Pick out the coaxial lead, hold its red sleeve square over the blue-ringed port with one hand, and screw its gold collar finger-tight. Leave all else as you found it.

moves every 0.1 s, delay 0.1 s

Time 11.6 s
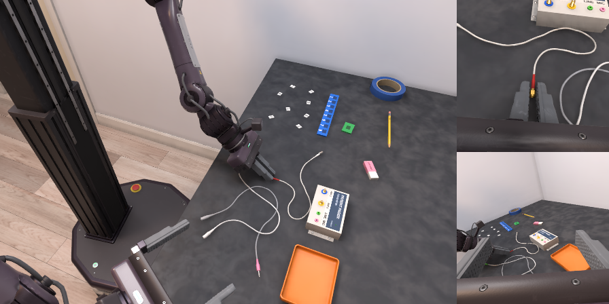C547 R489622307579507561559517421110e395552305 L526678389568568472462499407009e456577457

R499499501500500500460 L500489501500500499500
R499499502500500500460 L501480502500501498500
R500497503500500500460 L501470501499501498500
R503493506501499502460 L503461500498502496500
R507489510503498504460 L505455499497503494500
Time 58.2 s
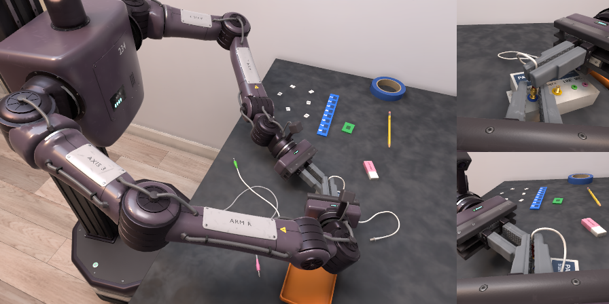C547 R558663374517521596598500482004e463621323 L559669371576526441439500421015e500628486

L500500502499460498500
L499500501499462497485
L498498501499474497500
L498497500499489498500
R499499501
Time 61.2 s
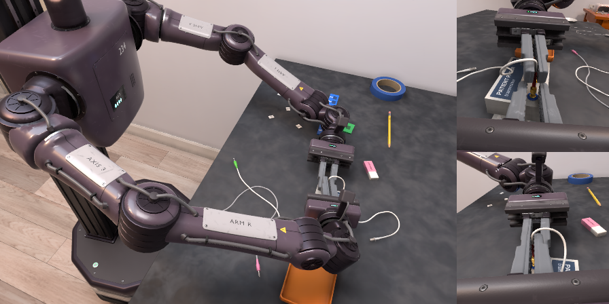C547 R558663374517521596598500482004e463620323 L557670371473523406404500527015e502625471

L499499500499481500500
L498498502499478500500e499493538
L499498501500474500500
L500499501500469500500
R499498500 L501499501499464499500
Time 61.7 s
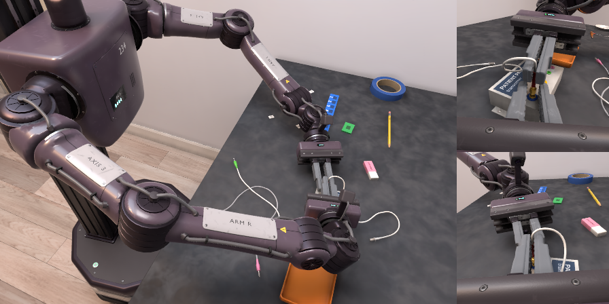C547 R558663374517522596598500482004e463620323 L557670371519522404402500481015e501620492

L501499501499462499500
L501499502500461500500
L501499502500461500500
L501499501500461500500e502519464
L501500501500461500500
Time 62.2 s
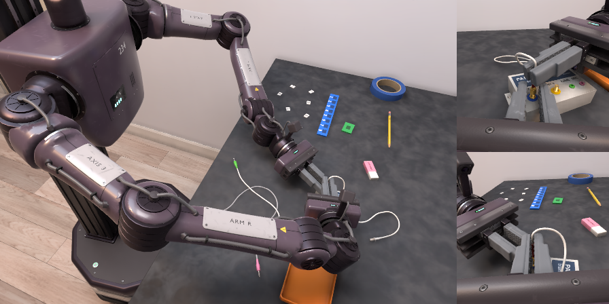C547 R558663374517521596598500482004e463620323 L558670371578522442440500420015e500628487

L501500502500460500500e500511439
L500500502500460501500
L499498501500468500485
L498498501500483500500
L499498501
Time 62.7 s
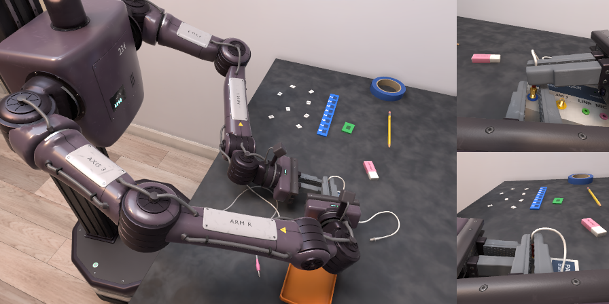C547 R558663374517521596598500482004e463621323 L558670372597523494494500400015e498632460

R499498501
hold
hold
L500499501500507499500
L500499501500523500500
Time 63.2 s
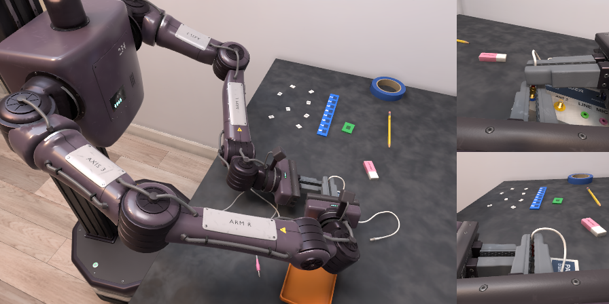C547 R558663374517521596598500482004e463621323 L558670372597522491491500400008e499632462

L500499500500535500500
L500499500500538500500
L500499500500538499500
L499499499500538499500
L499499499501537500500
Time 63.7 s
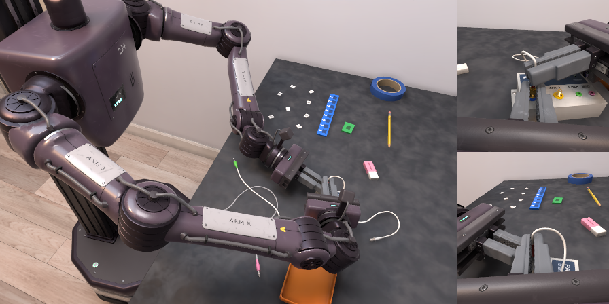C547 R558663374518522596598500482004e463621323 L558670371572522434432500426008e500626492

L498499499501538500500
L498499500500537500500
L498499500500536500500
L498499500500534499500
R499498500 L498499500501528499500
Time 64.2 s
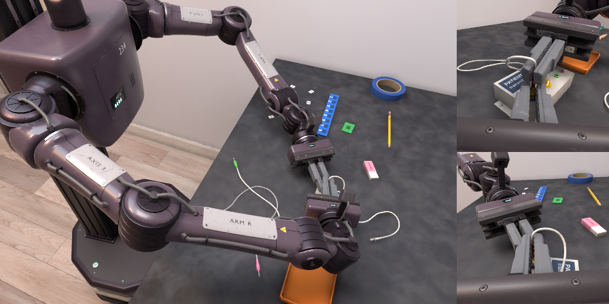C547 R558663374517521596598500482004e463620323 L557670371503522402400500497008e502622488

L498499500501523499500
L498499500500521499510
L498499501500513499507
L498499501500504500500
hold
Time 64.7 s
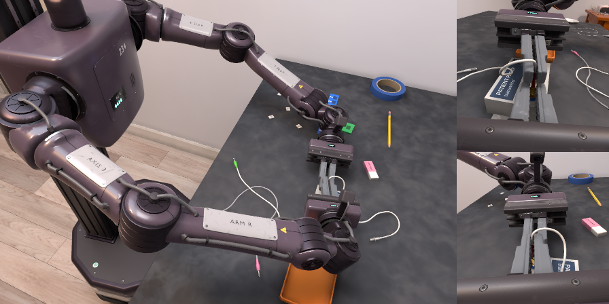C547 R558663374517521596598500483004e463620323 L557670371474523406404500527008e502625472

hold
hold
R499498501
L499499500500493499500
L499499500500483499500
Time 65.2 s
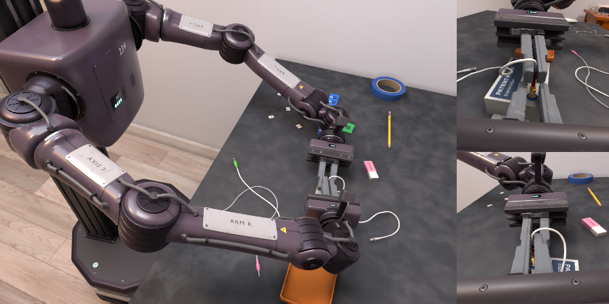C547 R558663374517521596598500482004e463620323 L557670370478523405403500523015e502624475

L499498502499478500500
L500498502499476500500
L501499501499470500500
R499498500 L501499501499464500500e492509525
L500499501500462500500
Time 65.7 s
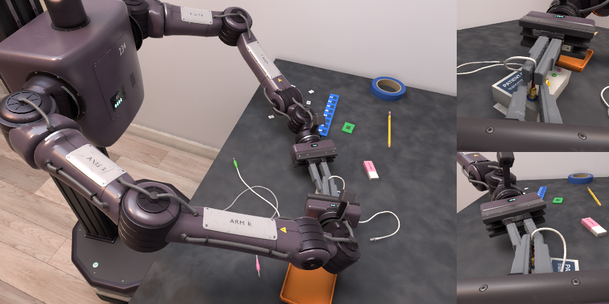C547 R558663374517522596598500482004e463620323 L558670371537521409407500463015e500623495

L501499501500461500500
L501499501500461500500
L501500501500461500500
L501499502500461500500
L500500502500461500500
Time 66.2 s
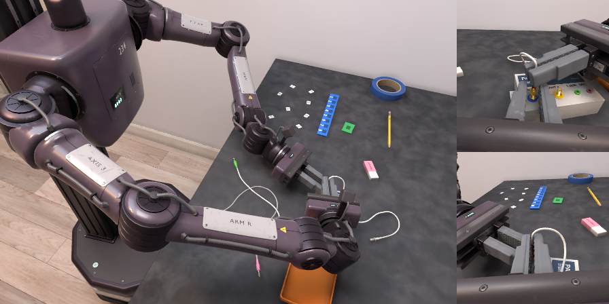C547 R558663374517521596598500482004e463621323 L559669372584522451450500413015e499633484

L500500502500460500500
L499500501500465500485
L498498500500480500500
hold
R499498501
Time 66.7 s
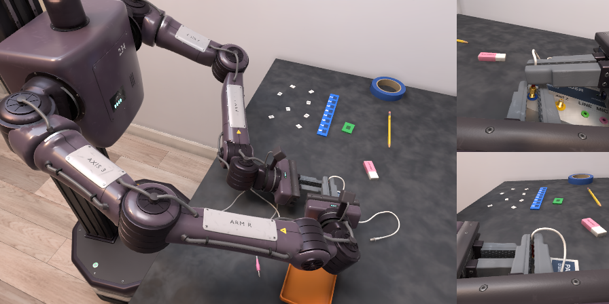C547 R558663374517521596598500482004e463621323 L558670372597523495495500400009e497634459

hold
hold
L500498501500504499500
L500499501500519499500
L500498500500534499500
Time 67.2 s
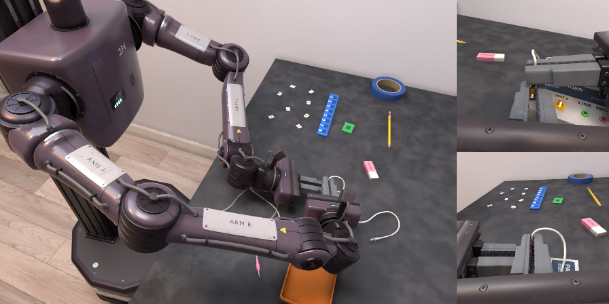C547 R558663374517521596598500482004e463620323 L558670372596522483482500402009e499634466

L500498500500539499500
L499498500500538499500
L499498500500538499500
L498498500501538500500
L497498500501538500500
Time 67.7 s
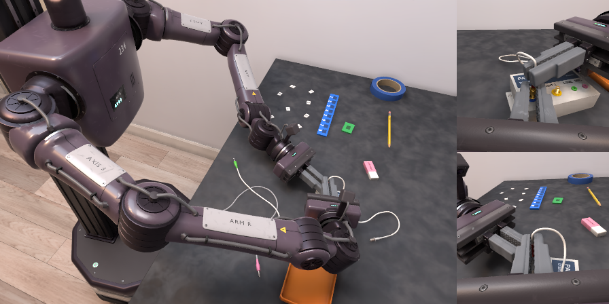C547 R558663374517522596598500482004e463620323 L558670371552522417415500447008e498629495

L497499501500537499500
L497499501500537499500
L497499501501535500500
L497499501501529500500
R499498500 L498499501500523500500
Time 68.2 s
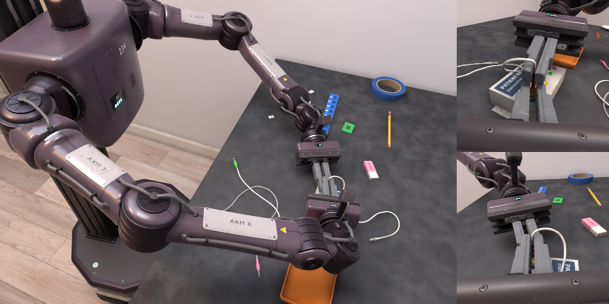C547 R558663374517521596598500482004e463620323 L557670371491523403400500509008e502624486

L498499501500521499510
L498499502500516499507
hold
hold
hold
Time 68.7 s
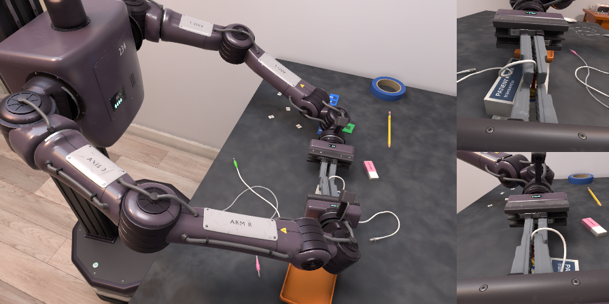C547 R558663374517521596598500482004e463620323 L557670371474523406404500527015e502625473

hold
R499498501
L498499501
hold
hold
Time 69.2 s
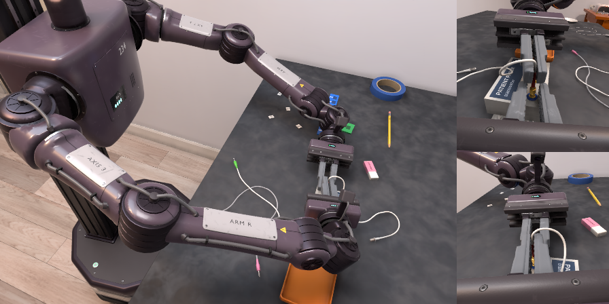C547 R558663374517521596598500482004e463620323 L557670371474523406404501527015e502625473

L498498501500499500500
L499498500501491500500
L500499500501482500500
L500499501501479500500
L500499501502476500500
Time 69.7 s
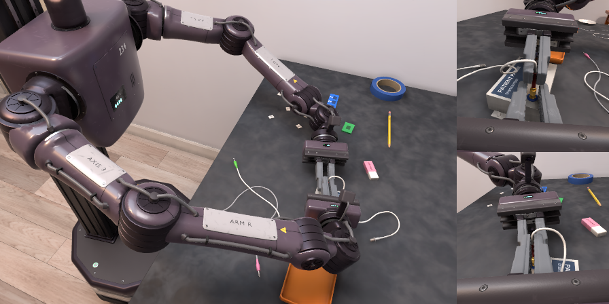C547 R558663374517522596598500482004e463620323 L557670371495524403400500505015e502623486

R499498500 L500498500502470500500e495497528
L500499501502464500500
L501499502501462500500
L502499502501461500500
L502499501500461500500
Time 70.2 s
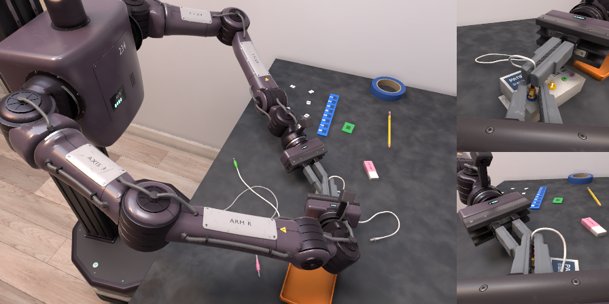C547 R558663374517522596598500482004e463620323 L558669371561527426423500436015e499625495

L501499501499461499500e503518465
L501500502499460498500
L500500502499460498500
L499500502499461497500
L498499501499467497485
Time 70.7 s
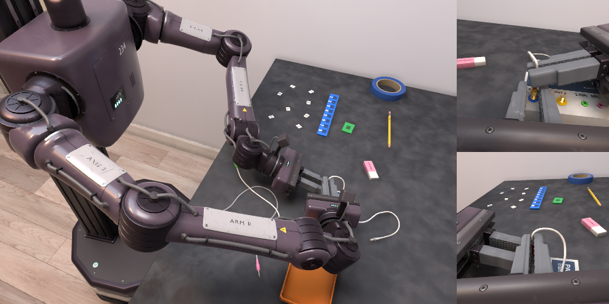C547 R558663374517521596598500482004e463621323 L559670372595524480479500402015e500632469

L498498500500482498500
L499498501500494499500
R499498501
hold
hold
